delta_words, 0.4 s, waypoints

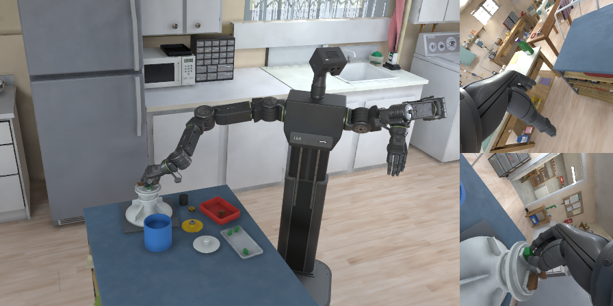R -306 1019 1698, -30 89 33, -94 -22 -27, 7, tips 12 29 104, 20 50 106, 5 48 105, -9 36 47, -18 35 43. L 619 764 1467, 0 100 0, 23 0 97, 81, tips 13 10 103, 18 -89 104, 3 -90 105, -11 -90 102, -24 -88 86. Base. Camera 1202, 2 45 89, 100 -4 0

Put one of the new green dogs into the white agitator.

R up 8 tipaway 0 open 11t500493500i499508500m500508500r500499501l500500501 L right 0 B500500500
